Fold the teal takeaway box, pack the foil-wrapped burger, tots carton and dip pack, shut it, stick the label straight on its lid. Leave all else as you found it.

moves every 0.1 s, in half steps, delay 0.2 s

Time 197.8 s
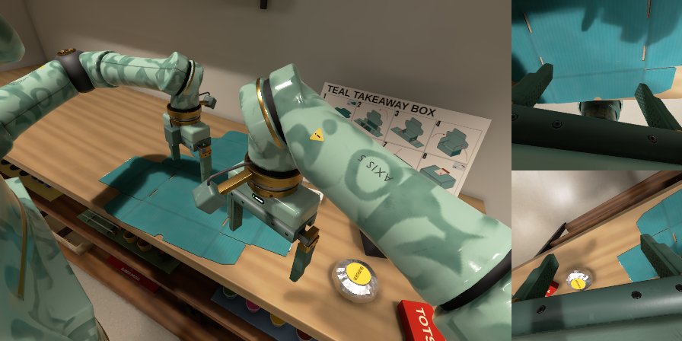C537 R507581308500600501428499569110e544542248 L465597375500600500572500431110e399552403

hold
R499492498 L499492498e495472496
R498478497e492468491 L499476498e488430488
R496462498502500499500e486448488 L496460498e485406479
R496456498e486444488 L496456498e487408478
R500464500500500500500e488452491 L500462500e491424480
R501480502e492470495 L501480502e495446484
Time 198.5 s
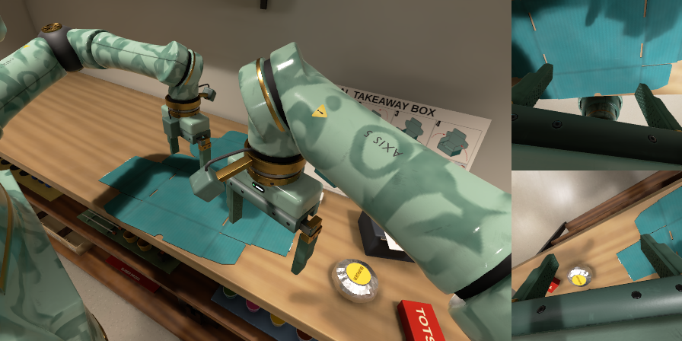C537 R506573307500600502428499569110e542533245 L465589375501600500572500431110e396535399

R501494502e497488499 L501496502e499474491
Le499494498
R500498500500500500500
hold
hold
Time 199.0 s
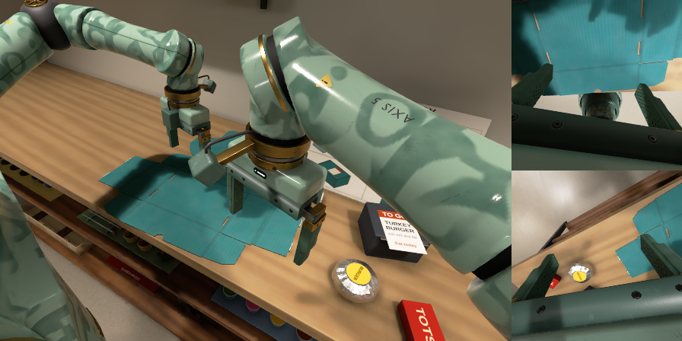C537 R507572308500600501428499569110e541529245 L465588375500600500572500431110e396528397

R499500498 B501500503
B504499515
B508497532
B511496547
B514495558
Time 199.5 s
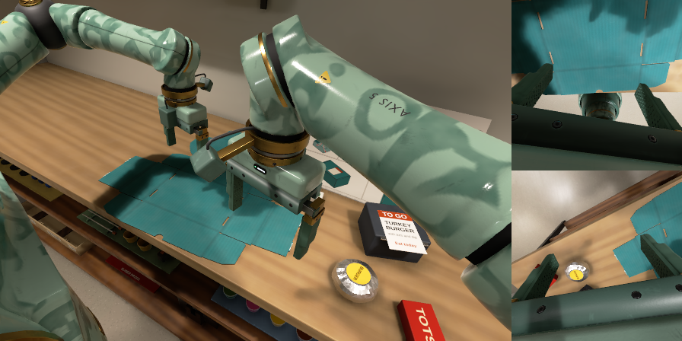C537 R506572315500600501423499564110e544529252 L460588380500600500577500436110e392528397

B516495564
B516495564
B515495560
B512496550
B509497536
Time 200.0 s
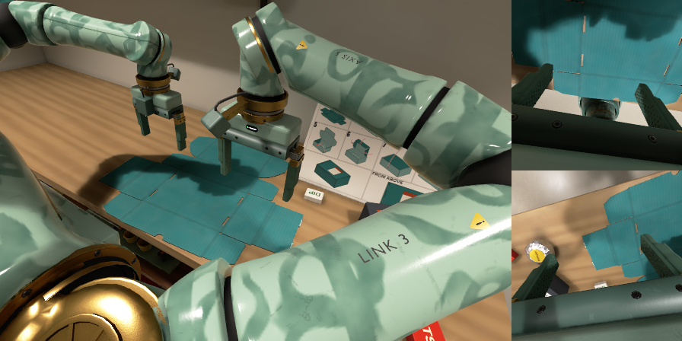C537 R501572341500600501411499545110e552529287 L441588393500600500589500455110e370528394

B505499518
hold
hold
B500500500
R499502498499502503500
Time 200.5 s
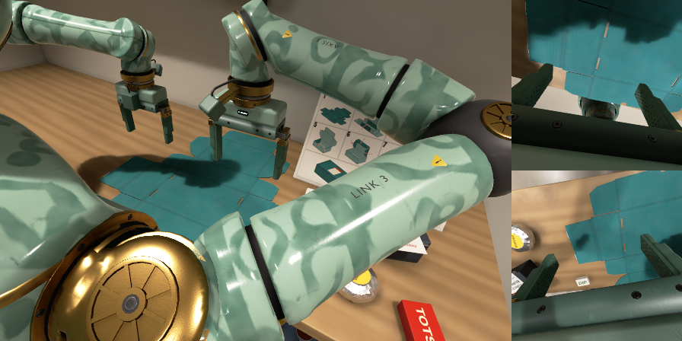C537 R499572346500600501409499541110e552529298 L437588395500600500591500460110e364528393

R494508494497506506500
R488518488495512515500e511516487
R480530482491518528500e515526477
R469536474486528539500e522538466
R456538468480540549500e522544459
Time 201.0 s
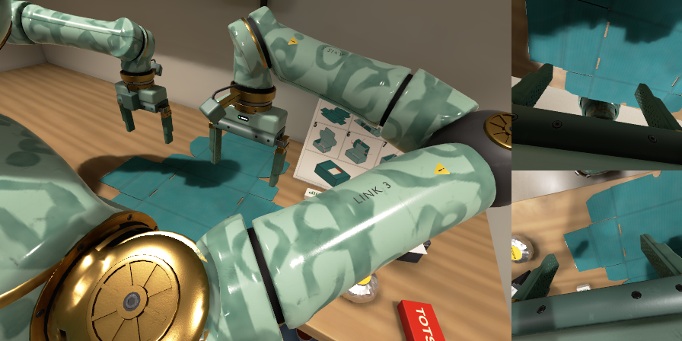C537 R496576344488599497413491548110e555533296 L437588395500600500591500460110e364528393

R445532465473552557500e522550450
R440520468464564565500e522554438
R439506476454576571500e518556429
R446490490446584574500e513552423
R459480506438590576500e505546418
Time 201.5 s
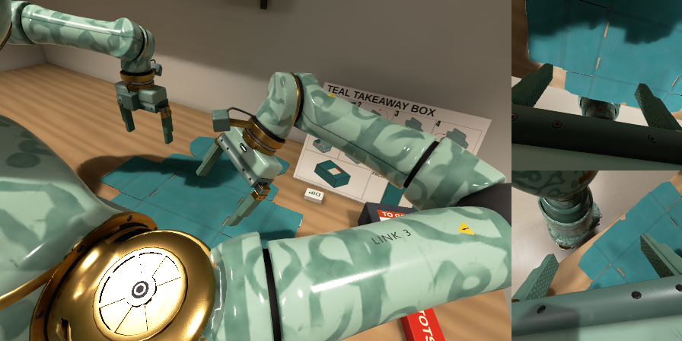C537 R482583336435575491461477589110e560546282 L437588395500600500591500460110e364528393

R483476522431594576500e499542412
R510480536423596573500e494532411
R533492543422592572500
R551506544424586568500
R562522535429578561500
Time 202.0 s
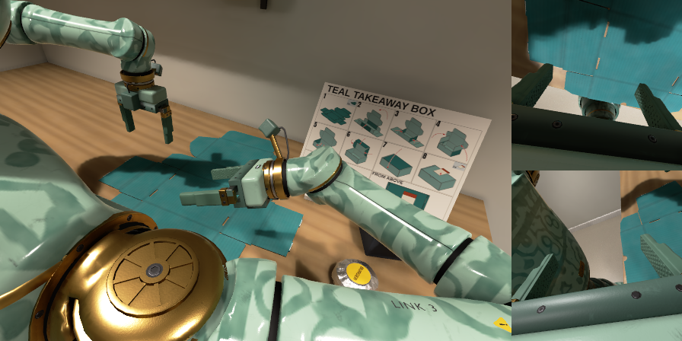C537 R480579342409524532540544580110e561556259 L437588395500600500591500460110e364528393

R566532526435570552500
R560534516448556542500
R548532507462542530500
R532522502474528520500
R514510501487514510500
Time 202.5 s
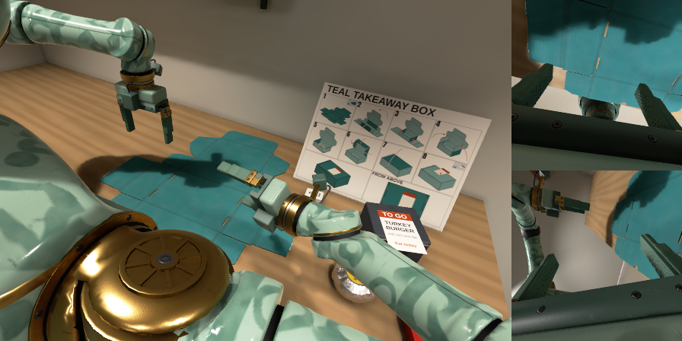C537 R497588349433518572537592512110e557556245 L437588395500600500591500460110e364528393

hold
R500500500
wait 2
R500498500
R504498507498504504500
R511496519492512510500
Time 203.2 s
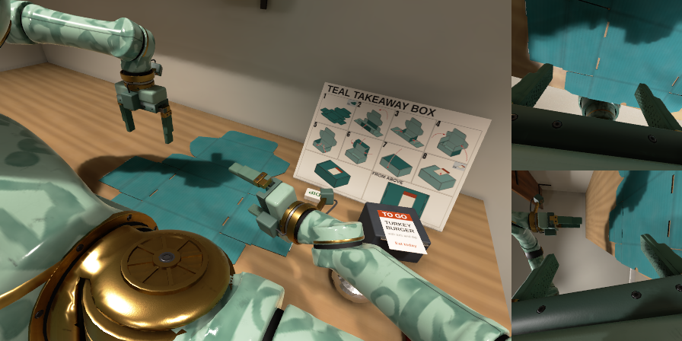C537 R499588349435519574535593507110e557556244 L437588395500600500591500460110e364528393

R519492533487518517500
R528490544481526523500
R536492553476534530500
R542494559471540538500
R547498563465546544500
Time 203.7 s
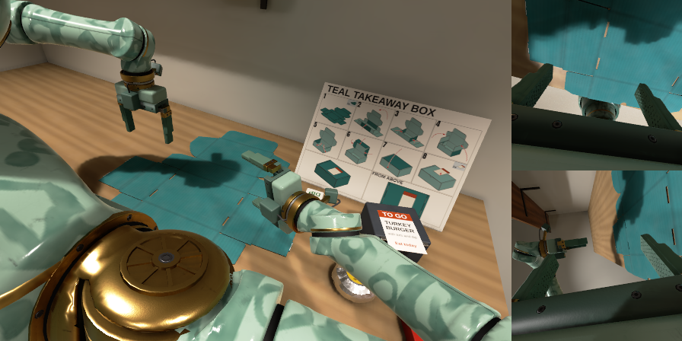C537 R505587359447520583517598488110e558557249 L437588395500600500591500460110e364528393

R550502561461550551500
R549508555458554555500
R546518547455558557500
R539526535450560557500
R529530522447560557500e508490558
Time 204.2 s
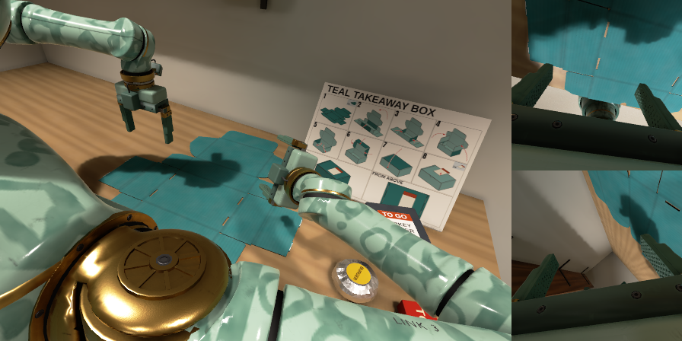C537 R517589375477535591459581458110e561558261 L437588395500600500591500460110e364528393

R517532509449560551500
R507530496449558547500
R497528483450556541500
R491522473452552533500e498492555
R485514467454546525500e494494557
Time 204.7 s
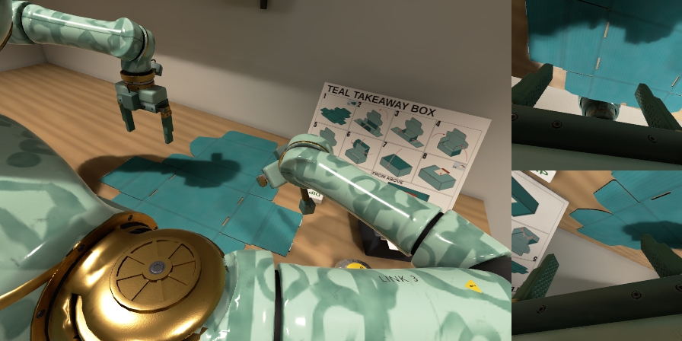C537 R521598376499573568407525472110e561555277 L437588395500600500591500460110e364528393

R484508465457540518500e494492552
R484502465463534512500e492490546
R483496468469528507500e492488542
R485492471474522504500e493490535
R489492477479516501500e495494526
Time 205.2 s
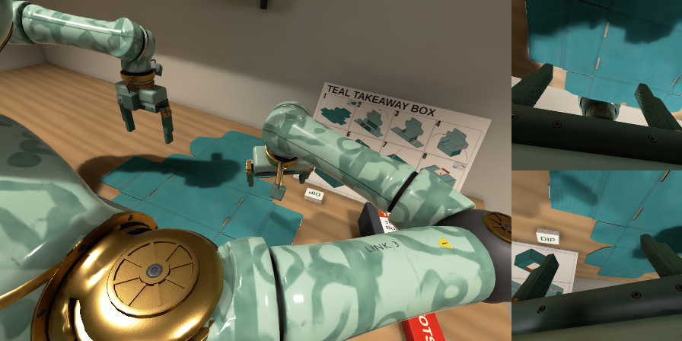C537 R517598367507592539400507500110e559553290 L437588395500600500591500460110e364528393

R492494482486512499500e493492523
R496494489490508499500e496494514
R499496494
hold
hold
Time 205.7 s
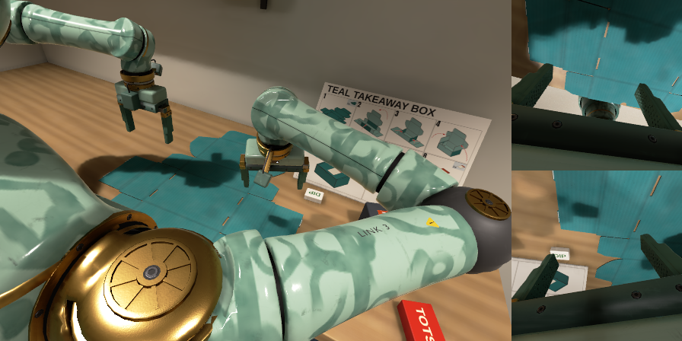C537 R515597364510595529401508508110e558552294 L437588395500600500591500460110e364528393

R493500492499502503460 L494498494500500500460
R461498453491512512460 L460498468498500497460
R427500415484522521460 L424500438497500495460
R412510398479526524475 L406506423498500492476
R417530403478528525500 L410518426496500493500
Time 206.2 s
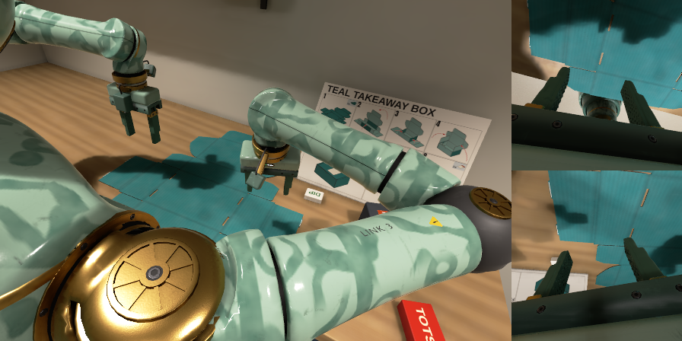C537 R508597355504597523401500516059e558549293 L429588389503600499591497460056e355527391

R445572435476528523500 L433554445494500494500
R475600469477526520500 L455590464494500494500
R491572489485516514500 L478610483494500494500
R497522495494506506500 L491608493497500495500
R498500497 L497566495498500497500
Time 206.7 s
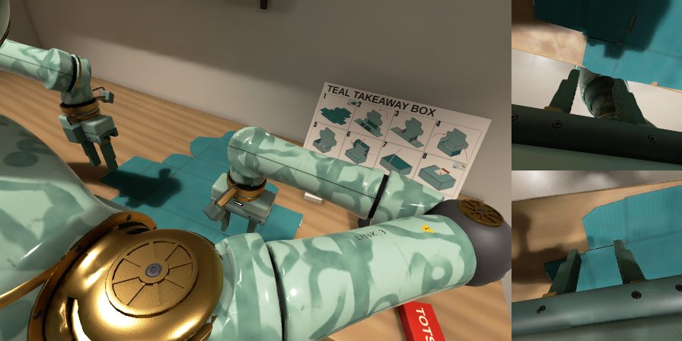C537 R496615340489599505409488539045e558557293 L414609376510599495591489460046e337540388

L498522497
hold
hold
R502534503 L500532504
R503564505500502500500 L501564509
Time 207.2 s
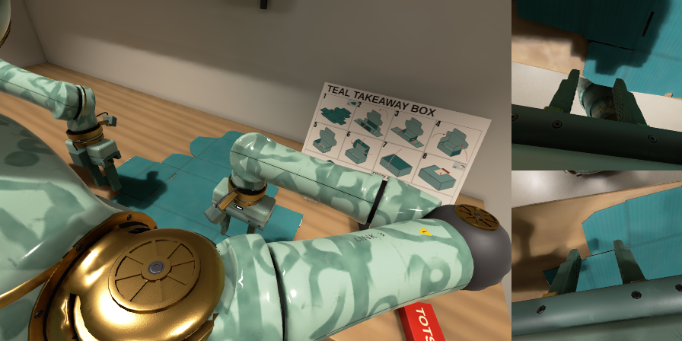C537 R496614340489599505409488540045e558557292 L413615375511599495591488460046e337546388

R502560503 L504560507500502500500
R498538501 L504538502
R497524499 L502524499502500499500
R497516499 L499516498
R500508500 L499508498
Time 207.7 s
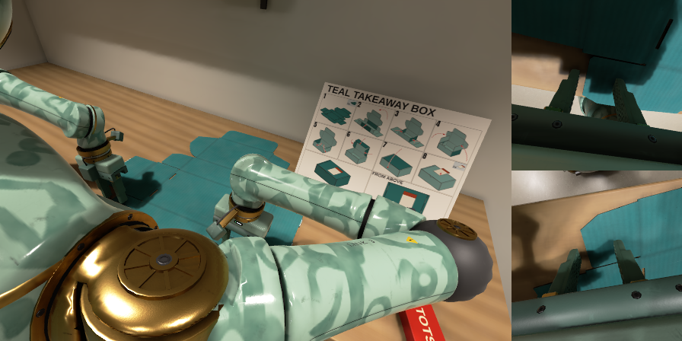C537 R496628341489599505409488540045e558564293 L414627377511599495591488460046e339553390

hold
hold
R489504504 L510504494
R477502509 L521502488
R476502510 L523502489
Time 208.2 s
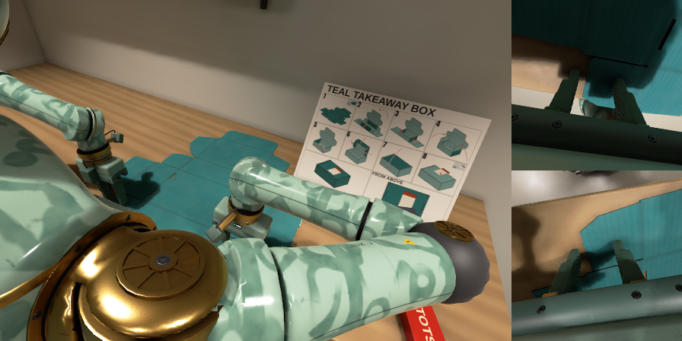C537 R495628341490599505409489540045e557565294 L414627376511599496591489460046e340553390

R482502508 L518502492
L517500493
R485498506 L515498494
R485488506 L515486494
R483474507 L517472490
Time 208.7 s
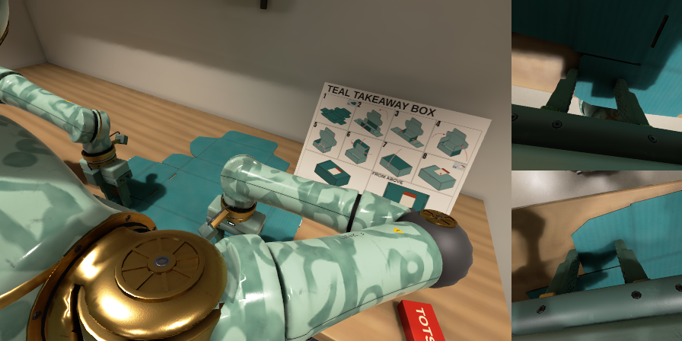C537 R493628342492600504409491541049e556565298 L417628375508600496591491459050e344553392

R476460507504498507506 L521460488496500493505
R471458510 L526458485496500493500
R466462513 L534462482
R466470513 L532470483
R486474504 L512474493
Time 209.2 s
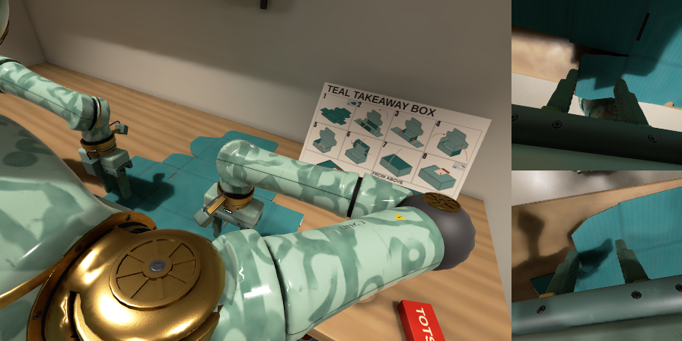C537 R490617344493600504409492540048e555558302 L420616374507600497591492460048e347546393

R513486490503500510500 L484484505
R536520479504500511500 L461520516496500489500
R542550477506500515500 L453552519494500485500
R529542485 L468544512
R511514496 L490514506
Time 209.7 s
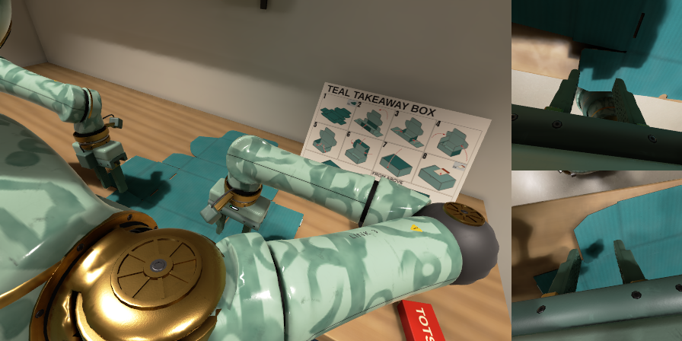C537 R496622340483598507410481540045e559561290 L413621377517598492590482460045e335551388

hold
L500500500500500500500
L499500498
hold
hold
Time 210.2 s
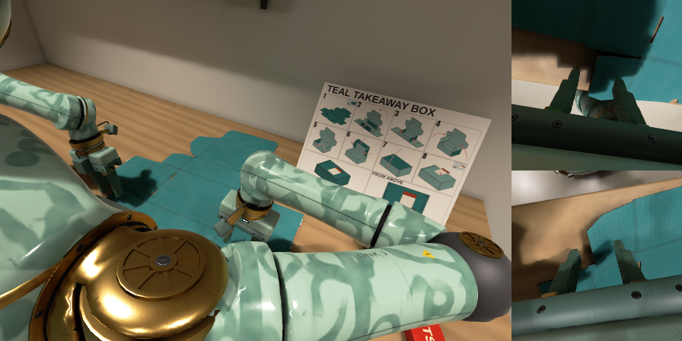C537 R497622340483598507410481540045e559562287 L413622377517598492590481460045e333552387

R497516502503500505500 L504514500498500497500
R494528506504500507500 L510528497496500493500
R488522507504500507500 L515522494498500492500
R482508508503500505500 L518508492499500494500
R480502509502500503500 L517502490498500497500
R482498508502500503500 L518498492498500497500
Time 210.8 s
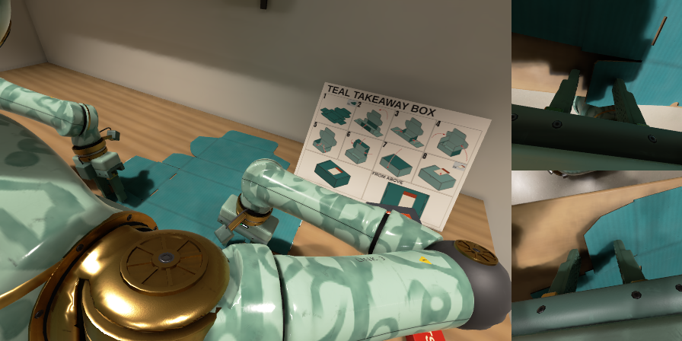C537 R495627341478597510411476539045e559566287 L415626376521597491589477460045e334555387

R485482506 L517482493
R484466505 L516466491
R477460509500500500500 L523458489500500500500
R470458513498500497500 L531456486501500502500
R462460518496500493500 L538460482503500505500
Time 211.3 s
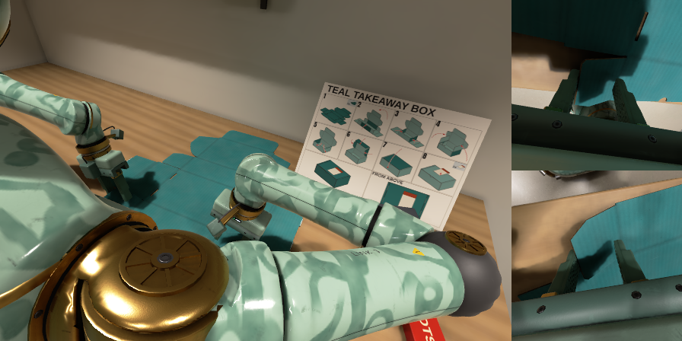C537 R491622343477597510412475539045e558564292 L420621374523597490588475461045e338552389

R454470520496500493500 L545470478504500507500
R447486524501500502500 L552484474500500500500
R444500526506500510500 L557500471496500489500
R444514526508500518500 L557516471491500480500
R447526524511500523500 L552528474489500477500
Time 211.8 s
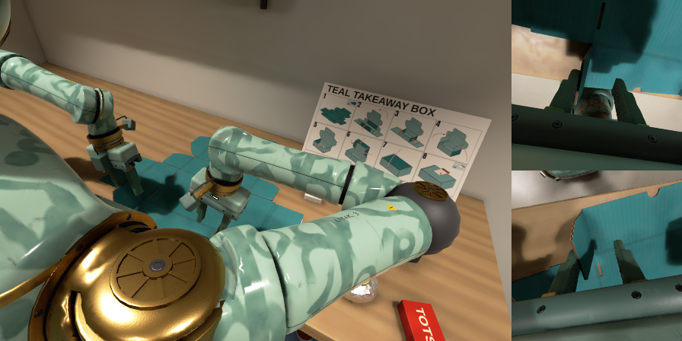C537 R477615350477597510412475540045e552560308 L434614368522597490589476460045e353548395

R462530518510500522500 L538532482490500478500
R476530510509500516500 L521530488493500483500
R486524504506500510500 L510522494496500489500
R494516501504500507500 L505516497
R498510501 L502510499
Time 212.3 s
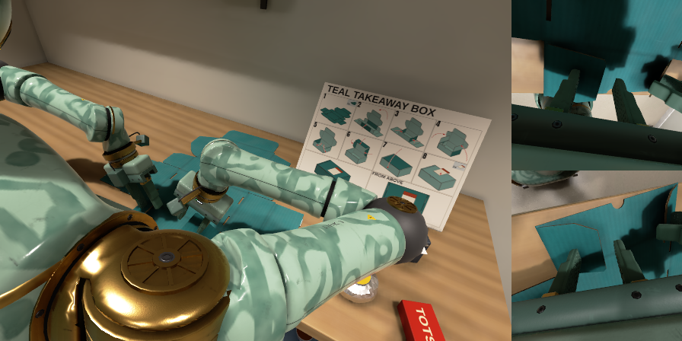C537 R467622354463591517417459537045e550572307 L443621364537591483583459463045e354559395

R500506500 L502508499499500498500
hold
R500498500 L497500499
R503488498498500497500 L496488500502500503500
R509472495495500491500 L490472503505500509500
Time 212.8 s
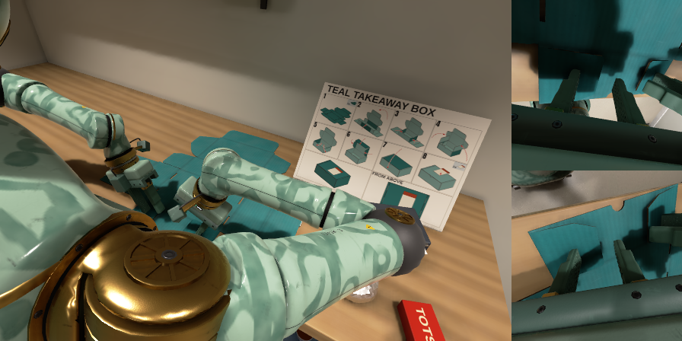C537 R467624354461590518417457537045e550573306 L443623364539591483583458463045e354560395

R527454486491500480500 L473452514508500518500
R547440477488498472500 L453438523512500528500
R564434467485498471500e513420495 L434432530515500529500
R581438459486500473500e522430466 L419436536514500527500
R599458451491500480500 L402458546509500520500
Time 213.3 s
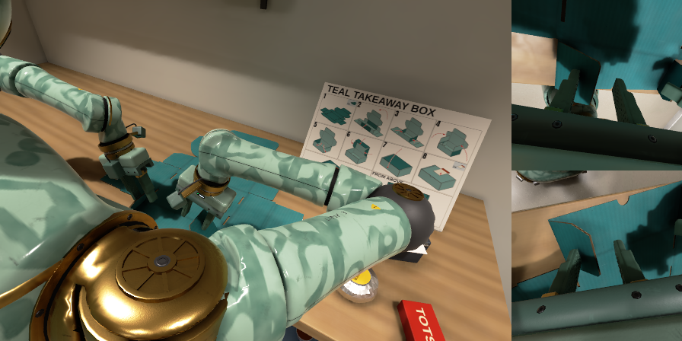C537 R475612351476596511412473539045e552557308 L435612368524596489588474460045e353545395

R607484458493500488500 L399484557505500513500
R593508520 L455508585
R575524593 L522526617500500504500
R566536628 L555536632
R565536634 L560536634
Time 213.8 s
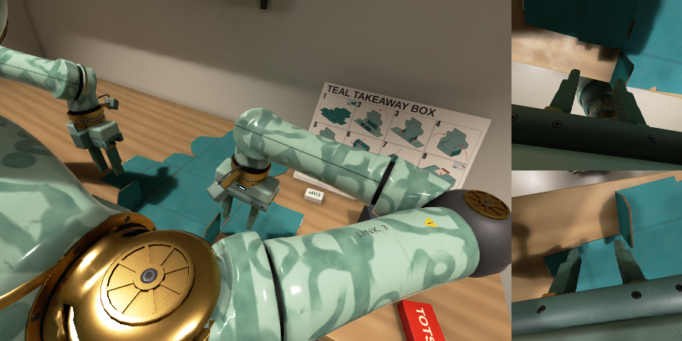C537 R501607352488599505409487540045e557554296 L419607388512599495591487460045e340543390

R564532627 L559534628
R561534624503500498500 L557536624
R551550609 L551550607
R536562585 L542562582
R519554547 L525554543
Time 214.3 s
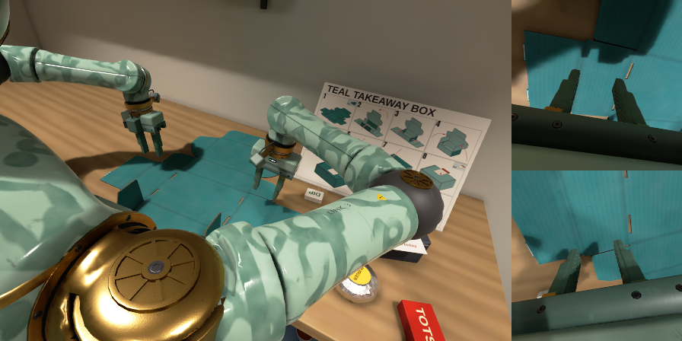C537 R517618386488599504409487540045e547561315 L434618422511599494591488460045e362552397

R504538514 L510538513
R498524501 L502524499
R497518499 L501516497
L500510500
R500506500
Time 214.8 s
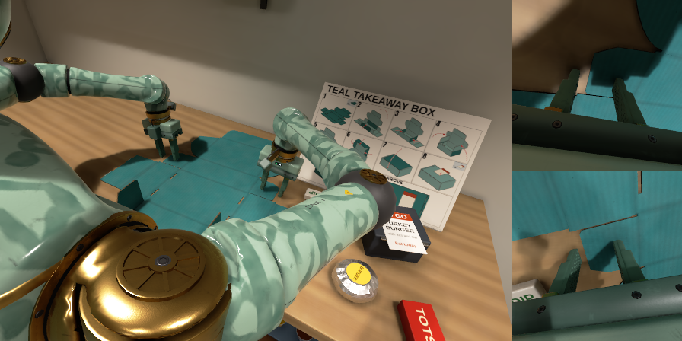C537 R519628392488599505409487540045e543567320 L437627428511599495591488460045e368558397

hold
hold
R490504503 L514504496
R482504508500502500500 L528502493500502500500
R478504510 L528502493
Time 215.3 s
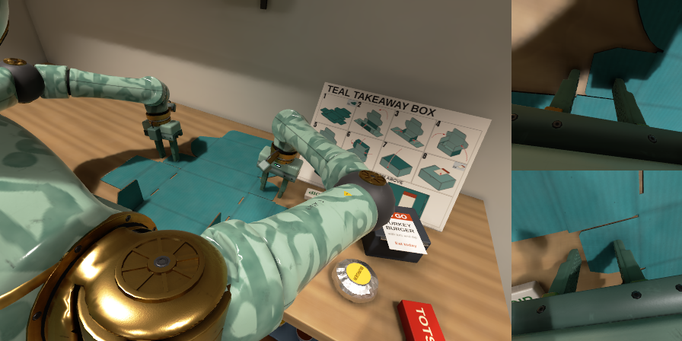C537 R518628392489599505409488540046e543567320 L439627427511599496591488460045e369558397

R482502508 L520502495
R482502508 L517502493
R482500508 L514498492
R482488508503498505507 L516488491
R479474508 L517472490
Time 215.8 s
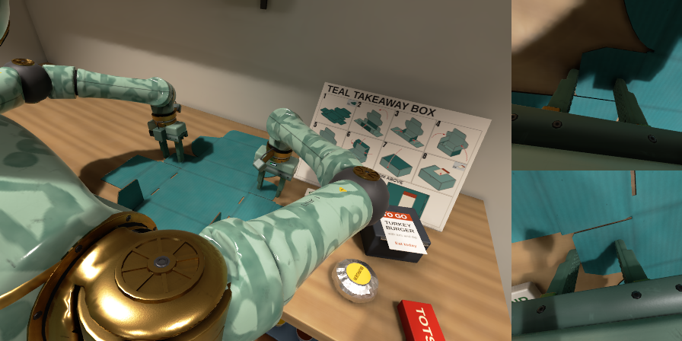C537 R517628393492600504409491542048e541566322 L440627428508600496591491459048e372558397

R475460508 L522460487496500493507
R468456509 L529456483
R463462512 L534462480e513474499
R464470514 L534470480e513478499
R486476504 L513474490e496490500
